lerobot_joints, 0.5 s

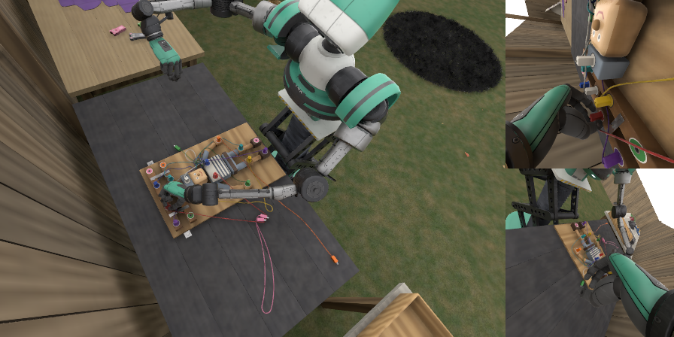R joints 75 72 -60 86 122 -95 -99, 452 -345 225, 19 8 -98, -39 92 0, 11, tips 22 31 124, 21 63 126, 5 50 120, -9 33 67, -20 34 60. L joints 53 17 -49 62 66 -37 -86, 684 42 45, 71 2 -70, -2 100 0, 10, tips 23 -27 125, 22 -62 126, 5 -42 115, -9 -33 67, -20 -34 60. Torso joints 281. Base. Camera 671 409 928, -34 -33 -88, -83 55 12
{"right_j1.pos": 74.9, "right_j2.pos": 71.8, "right_j3.pos": -60.2, "right_j4.pos": 86.1, "right_j5.pos": 121.8, "right_j6.pos": -95.2, "right_j7.pos": -99.4, "right_grip.pos": 11, "right_thumb_x.pos": 22.1, "right_thumb_y.pos": 30.8, "right_thumb_z.pos": 124.5, "right_index_x.pos": 21.1, "right_index_y.pos": 63.3, "right_index_z.pos": 125.8, "right_middle_x.pos": 4.8, "right_middle_y.pos": 50.4, "right_middle_z.pos": 119.9, "right_ring_x.pos": -9.1, "right_ring_y.pos": 32.6, "right_ring_z.pos": 66.9, "right_little_x.pos": -19.7, "right_little_y.pos": 34.1, "right_little_z.pos": 60.1, "left_j1.pos": 53.1, "left_j2.pos": 17.4, "left_j3.pos": -48.7, "left_j4.pos": 62.0, "left_j5.pos": 65.7, "left_j6.pos": -37.5, "left_j7.pos": -86.2, "left_grip.pos": 10, "left_thumb_x.pos": 23.2, "left_thumb_y.pos": -26.9, "left_thumb_z.pos": 125.1, "left_index_x.pos": 21.8, "left_index_y.pos": -61.9, "left_index_z.pos": 126.1, "left_middle_x.pos": 4.9, "left_middle_y.pos": -41.8, "left_middle_z.pos": 114.5, "left_ring_x.pos": -8.9, "left_ring_y.pos": -32.9, "left_ring_z.pos": 66.9, "left_little_x.pos": -19.7, "left_little_y.pos": -34.5, "left_little_z.pos": 60.2, "t1.pos": 280.9, "forward.pos": 0.0, "left.pos": 0.0, "turn_left.pos": 0.0}

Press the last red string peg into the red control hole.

{"right_j1.pos": 74.9, "right_j2.pos": 72.0, "right_j3.pos": -60.1, "right_j4.pos": 86.4, "right_j5.pos": 121.9, "right_j6.pos": -95.2, "right_j7.pos": -99.3, "right_grip.pos": 12, "right_thumb_x.pos": 22.0, "right_thumb_y.pos": 30.9, "right_thumb_z.pos": 124.5, "right_index_x.pos": 21.1, "right_index_y.pos": 63.3, "right_index_z.pos": 125.8, "right_middle_x.pos": 4.7, "right_middle_y.pos": 50.2, "right_middle_z.pos": 120.3, "right_ring_x.pos": -9.4, "right_ring_y.pos": 32.5, "right_ring_z.pos": 66.8, "right_little_x.pos": -19.1, "right_little_y.pos": 34.2, "right_little_z.pos": 60.2, "left_j1.pos": 52.9, "left_j2.pos": 20.2, "left_j3.pos": -48.5, "left_j4.pos": 67.4, "left_j5.pos": 63.8, "left_j6.pos": -40.4, "left_j7.pos": -81.7, "left_grip.pos": 19, "left_thumb_x.pos": 23.5, "left_thumb_y.pos": -26.9, "left_thumb_z.pos": 125.1, "left_index_x.pos": 21.8, "left_index_y.pos": -62.7, "left_index_z.pos": 126.1, "left_middle_x.pos": 5.3, "left_middle_y.pos": -56.9, "left_middle_z.pos": 123.4, "left_ring_x.pos": -8.8, "left_ring_y.pos": -32.9, "left_ring_z.pos": 67.5, "left_little_x.pos": -19.1, "left_little_y.pos": -34.5, "left_little_z.pos": 60.2, "t1.pos": 280.5, "forward.pos": 0.0, "left.pos": 0.0, "turn_left.pos": 0.0}
